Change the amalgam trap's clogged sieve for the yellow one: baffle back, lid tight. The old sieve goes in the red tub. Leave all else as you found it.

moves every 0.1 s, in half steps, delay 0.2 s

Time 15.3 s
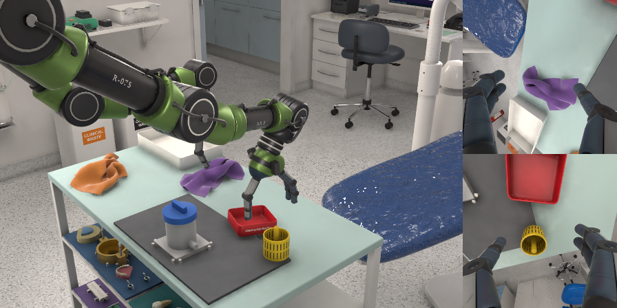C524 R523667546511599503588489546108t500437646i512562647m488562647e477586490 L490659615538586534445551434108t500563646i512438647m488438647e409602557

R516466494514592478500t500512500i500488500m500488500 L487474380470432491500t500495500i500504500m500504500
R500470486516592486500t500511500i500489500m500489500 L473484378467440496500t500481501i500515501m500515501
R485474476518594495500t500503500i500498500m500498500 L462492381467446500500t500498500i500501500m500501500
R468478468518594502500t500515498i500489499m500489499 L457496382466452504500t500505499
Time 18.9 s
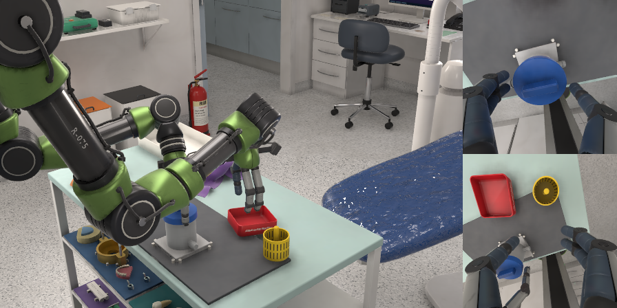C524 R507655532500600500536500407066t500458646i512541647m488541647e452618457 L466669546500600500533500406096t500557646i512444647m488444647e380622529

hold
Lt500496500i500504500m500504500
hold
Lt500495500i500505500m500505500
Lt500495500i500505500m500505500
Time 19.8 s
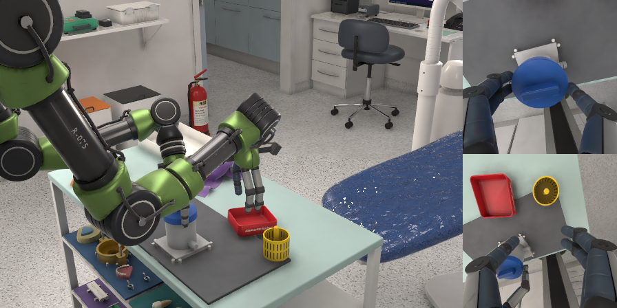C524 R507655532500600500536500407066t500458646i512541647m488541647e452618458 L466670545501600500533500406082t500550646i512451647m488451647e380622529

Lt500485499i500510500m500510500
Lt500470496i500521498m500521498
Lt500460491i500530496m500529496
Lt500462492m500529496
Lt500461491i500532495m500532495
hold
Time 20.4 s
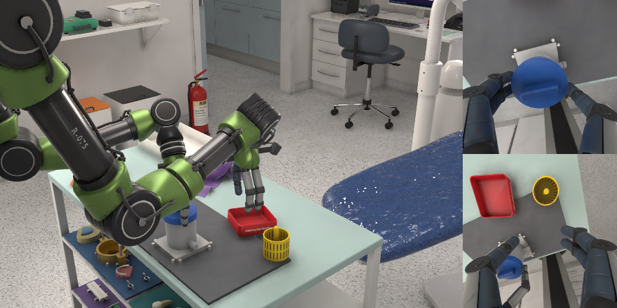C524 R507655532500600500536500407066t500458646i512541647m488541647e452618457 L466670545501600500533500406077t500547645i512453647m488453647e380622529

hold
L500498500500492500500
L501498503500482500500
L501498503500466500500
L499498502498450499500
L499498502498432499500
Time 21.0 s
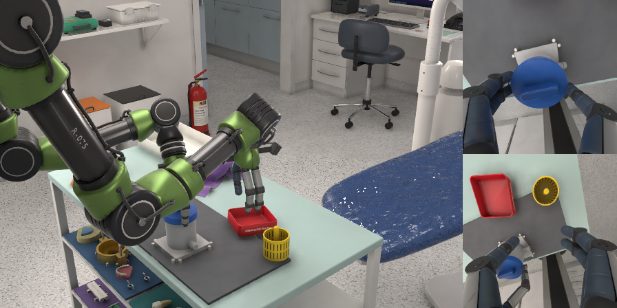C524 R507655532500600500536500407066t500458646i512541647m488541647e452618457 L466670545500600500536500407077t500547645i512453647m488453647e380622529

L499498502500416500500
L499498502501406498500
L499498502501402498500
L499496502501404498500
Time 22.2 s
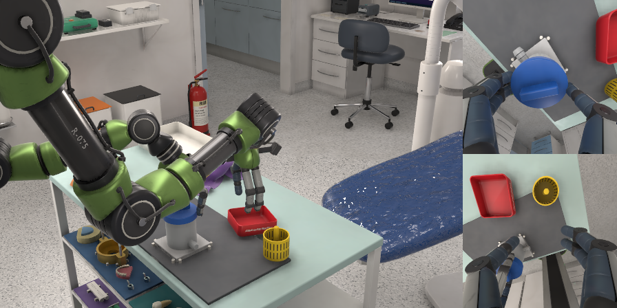C524 R507655532500600500536500407066t500458646i512541647m488541647e452618458 L467670545500600500600500498077t500547645i512453646m488453647e366624522

Lt500480498i500517499m500516499
Lt500501500i500500501m500500501
Lt500501500i500499500m500499500
L497498501t500502500i500497500m500497500
Lt500502500i500497500m500497500
Lt500508500i500493500m500492500
Lt500509501m500494500
Lt500506501
Lt500501501
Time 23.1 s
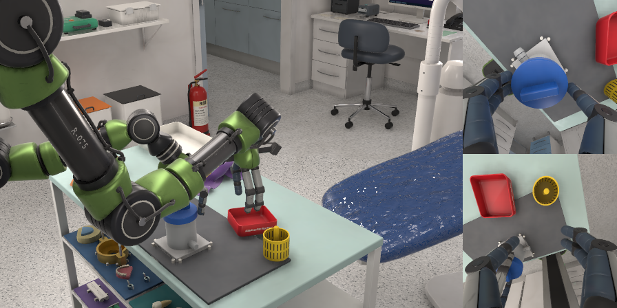C524 R507655532500600500536500407066t500458646i512541647m488541647e452618458 L466670546500600501600500499091t500555645i512447647m488447647e366624522

Lt500499500
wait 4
L498492499
L498482499
L494474491
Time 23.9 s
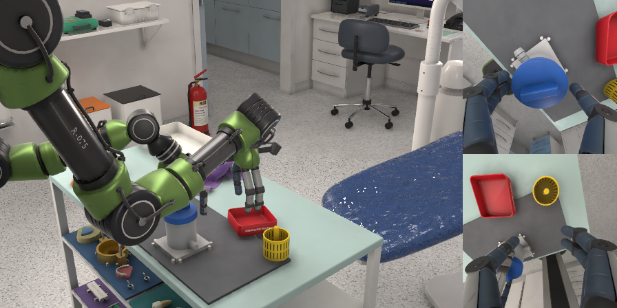C524 R507655532500600500536500407066t500458646i512541647m488541647e452618458 L466670546500600501600500499096t500558646i512444647m488445647e366624522

L484472478
L470478469
L458486469
L456494484
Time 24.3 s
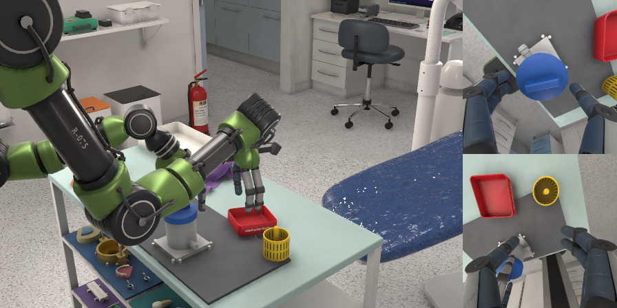C524 R507655532500600500536500407066t500458646i512541647m488541647e452618458 L465666544500600501600500499096t500558646i512444647m488445647e365625522

L460500500
L475502520500506500500
L493502541500518500500
L501500553500528500500
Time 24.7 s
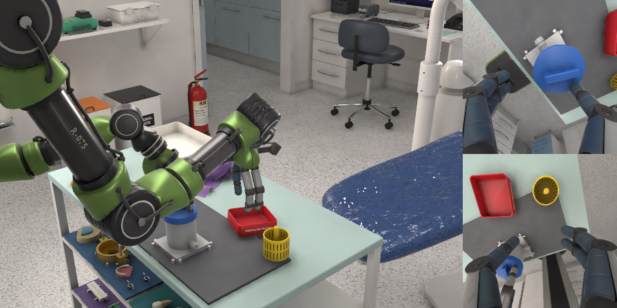C524 R506655532500600500536500407066t500458646i512541647m488541647e452618458 L458665541500600501600500498096t500558646i512444647m488445647e358625520

L497498560500532500500
L487498558500534500500
L475498550500534500500t500499500
L466498538500534500500
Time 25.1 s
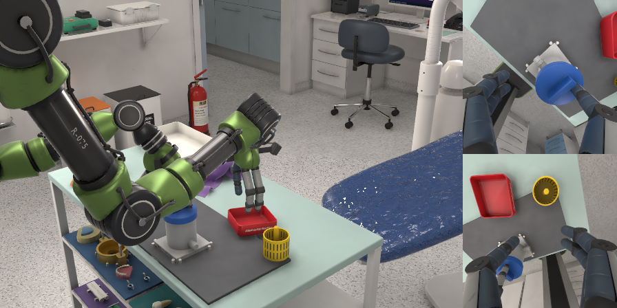C524 R507655532500600500536500407066t500458646i512541647m488541647e452618458 L458665550500600500598500482097t500559645i512444647m488445647e361625521

L459498523500534500500
L460498507500534500500t500496501
L467498493500534500500t500495501
L478498479500534500500
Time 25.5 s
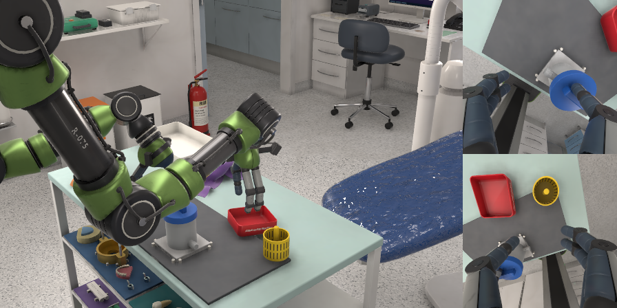C524 R507655532500600500536500407066t500458646i512541647m488541647e452618458 L452665557501600500592499462099t500560645i512444647m488445647e361625522

L492498471499536502500
L509498468499536502500t500499500
L524498470500536500500
L538498477500536500500t500502500
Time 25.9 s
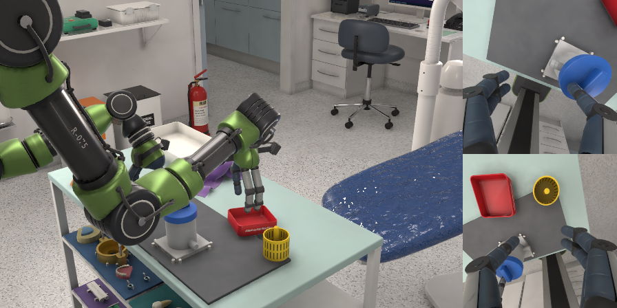C524 R506655532500600500536500407066t500458646i512541647m488541647e452618458 L449665554501600500582500443093t500554646i512444647m488445647e360625521

L550496489500536500500t500504499
L556496502500534500500t500505499
L557496518500534500500t500506499
L552496531500534500500t500506499
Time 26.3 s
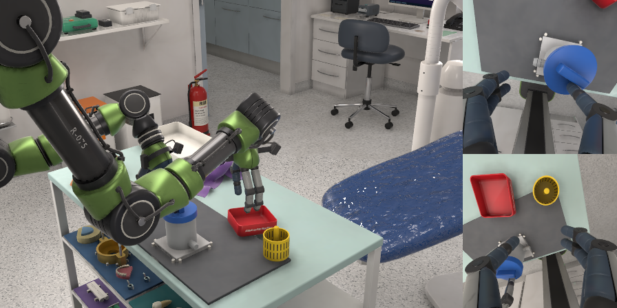C524 R506655532500600500536500407066t500458646i512541647m488541647e452618458 L456665551500600500568500427092t500553646i512444647m488445647e366624524

L543496544500534500500
L530496550500534500500
L514498552500532500500
L501498546501530498500t500498501
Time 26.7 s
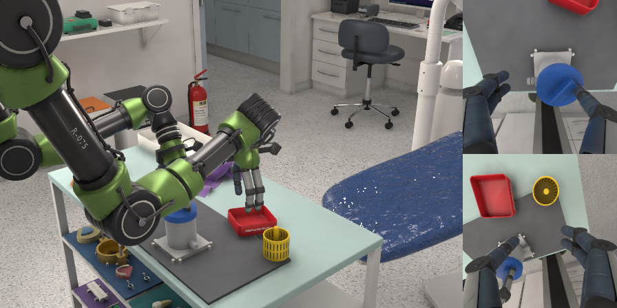C524 R507655532500600500536500407066t500458646i512541647m488541647e452618458 L464665556500600500551500414099t500560645i512444647m488445647e378622530

L495498534501524498500
L496496528500516500500t500495501
L502496530t500494501
L521496518t500494501
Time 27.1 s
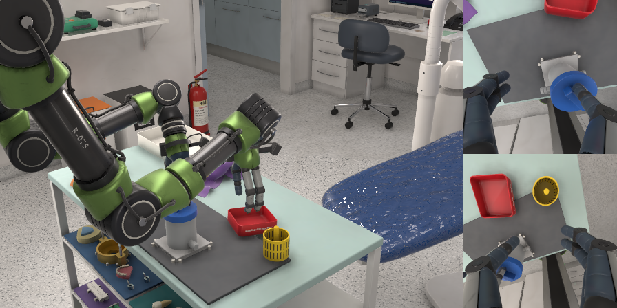C524 R507655532500600500536500407066t500458646i512541647m488541647e452618457 L465664564501600500535500406101t500562645i512444647m488445647e385620535

L547498490t500495501
L553498451t500498500
L535498416t500501500
L497498401
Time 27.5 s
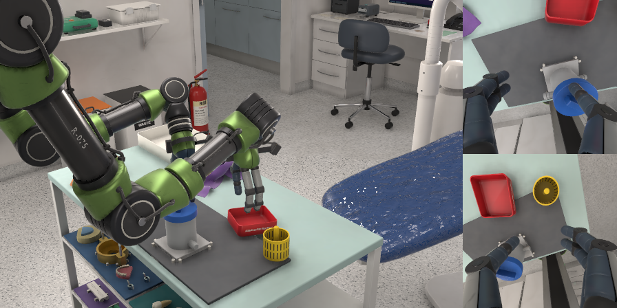C524 R506655533500600500536500407066t500458646i512541647m488541647e452618457 L470664565500600500533500406094t500556646i512444647m488444647e389618538

L457498401
L444504424
L458516459
L481524485
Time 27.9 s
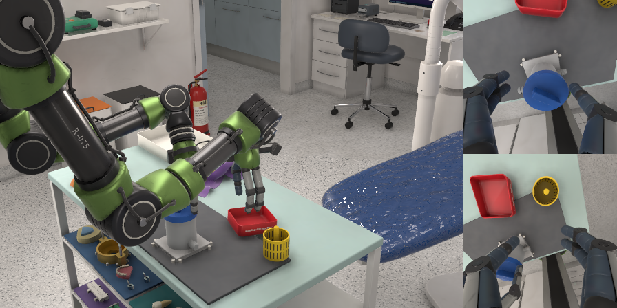C524 R507655532500600500536500407066t500458646i512541647m488541647e452618457 L468664547500600500533500406096t500557646i512444647m488445647e383621531

L497526498
L502520501
L500510500
hold
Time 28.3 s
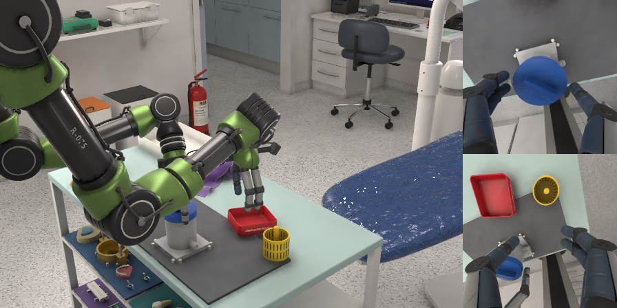C524 R506655532500600500536500407066t500458646i512541647m488541647e452618458 L466668546500600500533500406096t500557646i512444647m488445647e381622529

hold
hold
hold
hold
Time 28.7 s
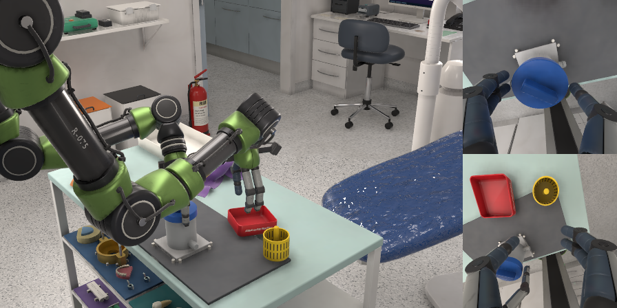C524 R506655532500600500536500407066t500458646i512541647m488541647e452618457 L466669546500600500533500406096t500557646i512444647m488445647e381622529

hold
hold
Lt500497500i500504500m500503500
L499498497t500496500m500504500
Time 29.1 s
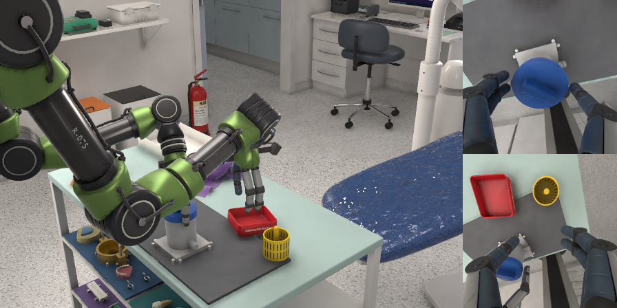C524 R507655532500600500536500407066t500458646i512541647m488541647e452618458 L466669546500600500533500406096t500557646i512444647m488445647e381622529

Li500504500m500504500
Lt500496500i500505500m500504500
Lt500496500i500505500m500504500
Lt500496500i500505500m500504500
Lt500496500i500505500m500505500
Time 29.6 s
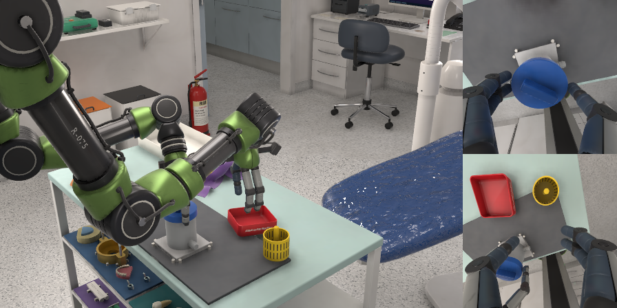C524 R506655532500600500536500407066t500458646i512541647m488541647e452618457 L467669546500600500533500406087t500553646i512448647m488449647e381622529

L498498499500498500500t500501500i500505500m500500499
L498498499500486500500t500497500i500503500m500503500
L498498499500470500500t500490500i500507500m500508500
L498498499500448500500t500482499i500512500m500513500
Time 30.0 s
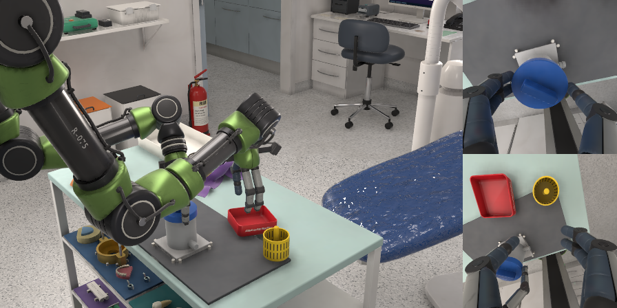C524 R507655532500600500536500407066t500458646i512541647m488541647e452618458 L467669546500600500534500406082t500551646i512452647m488451646e381622529

L498498499500432500500t500482499i500513500m500513500
L497498498501422498500t500481498i500514499m500515499
L498498499501418498500i500515499
L498498499501418498500
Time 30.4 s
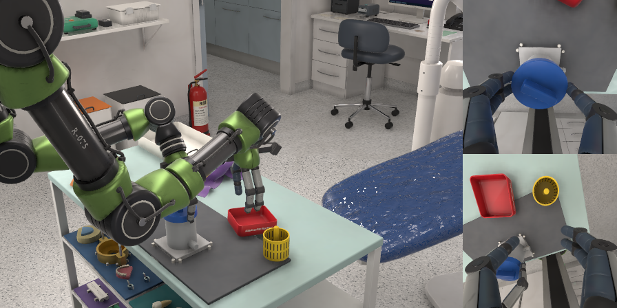C524 R507655532500600500536500407066t500458646i512541647m488541647e452618457 L467669546500600500562500421078t500548646i512453647m488452647e377623528

L498498499500422500500t500483499
L498494499501434498500
L498492496501448498500
L498490499501460498500
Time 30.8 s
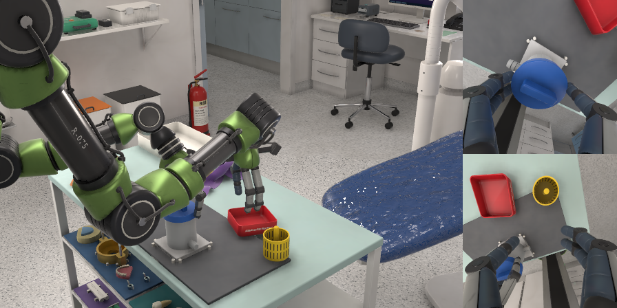C524 R506655532500600500536500407066t500458646i512541647m488541647e452618457 L467669546499600500592501460078t500548645i512453647m488452646e370624524

L498490499500470500500
L498492499500482500500
L498494499
hold
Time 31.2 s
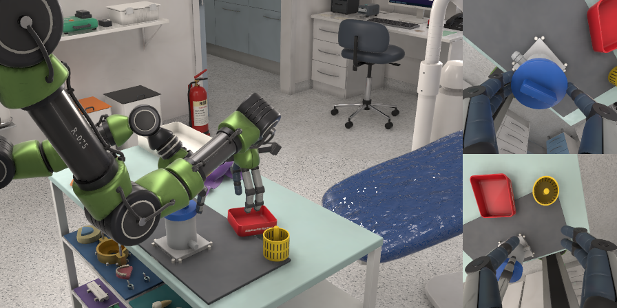C524 R507655532500600500536500407066t500458646i512541647m488541647e452618458 L467667546500600500599500484078t500548645i512453647m488452646e368624523

hold
hold
Rt500508500i500492500m500492500 L498482499
Rt500512500i500488500m500488500 L498468503
Rt500512500i500488500m500488500 L495458523500498500500
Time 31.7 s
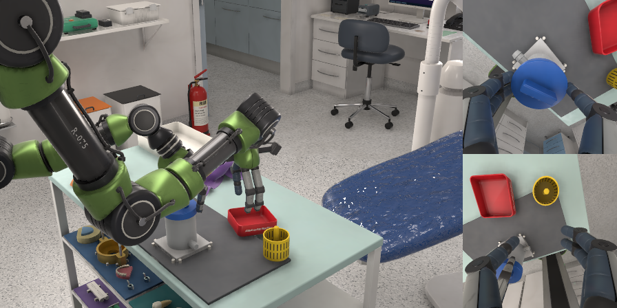C524 R507655532500600500536500407066t500458646i512541647m488541647e452618458 L467667546500600500599500485078t500548645i512453647m488452646e368624523

R496500500t500512500i500488500m500488500 L490460548500494500500
R480502506t500512500i500487500m500487500 L486474581500492500500
R456504512500498500500t500504499i500496499m500496499 L484490603500490500500
R424506525500496500500t500515495i500488497m500488497 L483504620500488500500
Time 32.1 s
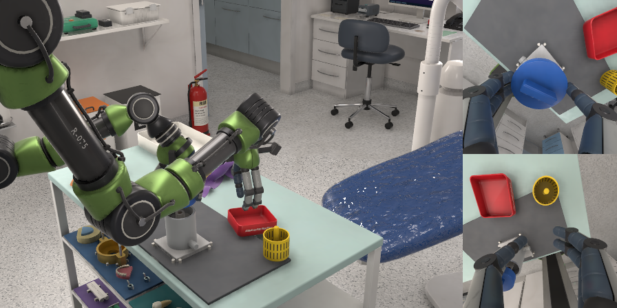C524 R506655532500600500536500407037t500473646i512527647m488527647e452618458 L466660551500600500599500487078t500548645i512453647m488452646e369624524

R399506535501494498500t500503499i500497499m500497499 L481512623500488500500
R381510540501492498500t500514496i500489497m500489497 L480520620502488501500
R374510540500492500500t500497502i500500501m500500501 L481524611502490501500
R374512540502494501500t500505499i500496499m500496499 L486522588503492499500
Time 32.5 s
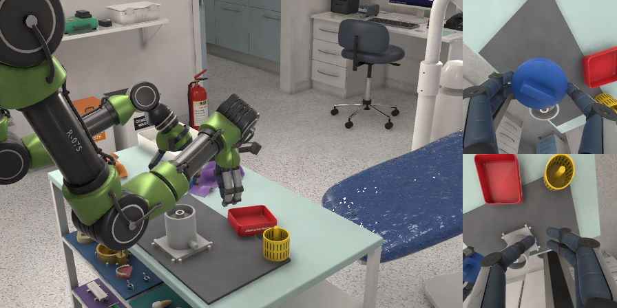C524 R493656537500600500539500408017t500483643i512518645m488518645e447620456 L463661572500600499600500493078t500548645i512453647m488452646e372623528

R383514539502494501500t500494503i500504502m500504502 L491516563501494498500
R410520530 L495508534
R439524518t500495502
R470520507502498501500 L499500502
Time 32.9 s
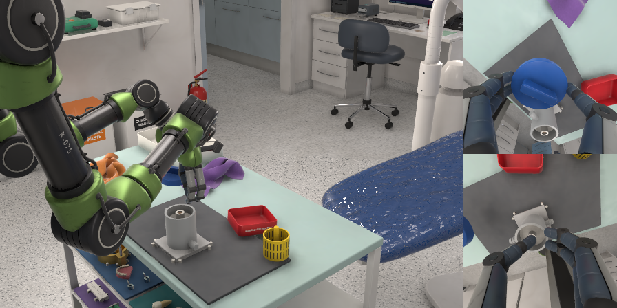C524 R472659544501600500542500409014t500485644i512516646m488516646e439622454 L460665587500600500600500498078t500548645i512453647m488452646e376622533

R487510501
hold
R498498499500500500500
hold
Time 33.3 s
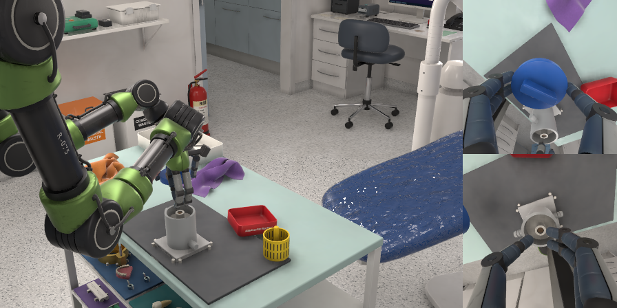C524 R466662546500600500543500410020t500481646i512518646m488518646e436622453 L460666588500600500600500498078t500548645i512453647m488452646e376622534

hold
hold
R499512497
R499524497
R499534497
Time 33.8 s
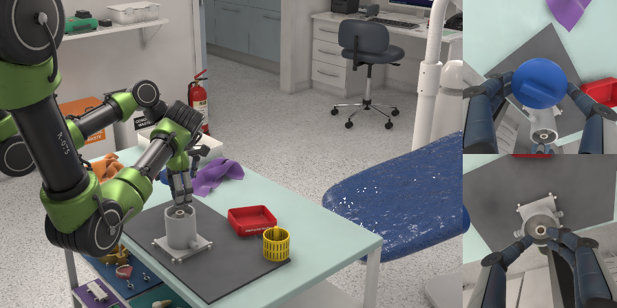C524 R466662546500600500543500410020t500481646i512518646m488518646e436622453 L460666588500600500600500498078t500548645i512453647m488452646e376622534

R501534498
R501530498
R499524497
hold
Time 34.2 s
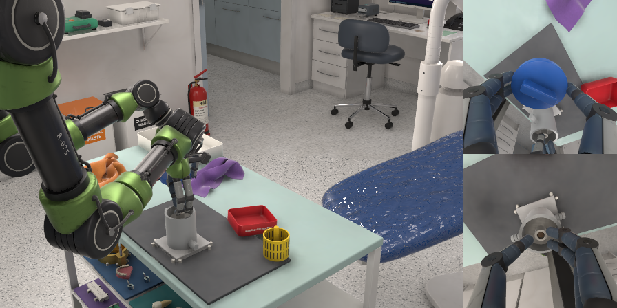C524 R466667546500600500543500410020t500481646i512518646m488518646e436622453 L460666588500600500600500498078t500548645i512453647m488452646e376622534

hold
hold
R499500497
hold
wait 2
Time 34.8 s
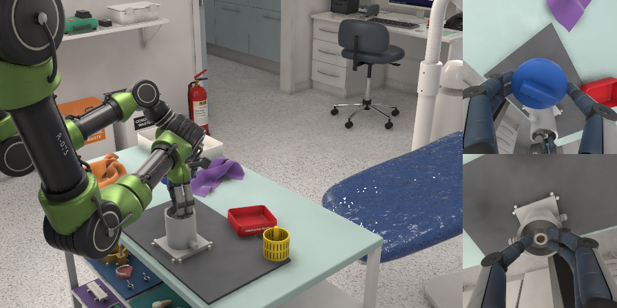C524 R466670546500600500543500410020t500481646i512518646m488518646e436622452 L460666588500600500600500498078t500548645i512453647m488452646e376622534

hold
R499500497
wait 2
R499504497t500505500i500496500m500495500
R499506497
Rt500505500i500496500m500495500
Rt500500499i500496500m500501500
Rt500503498i500499499m500498499
Rt500507497i500497498m500495498
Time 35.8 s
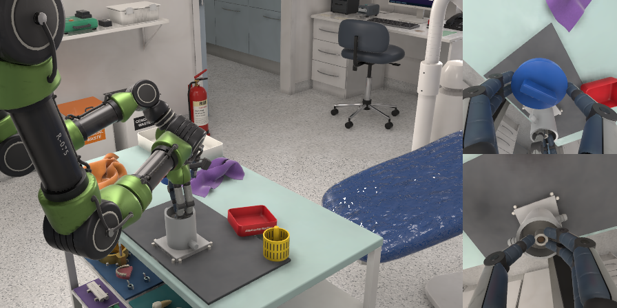C524 R466670546500600500543500410014t500484646i512515646m488515647e436622452 L460666588500600500600500498078t500548645i512453647m488452646e376622534

Rt500511496i500495498m500493498
Rm500493498
hold
R499498497i500494498
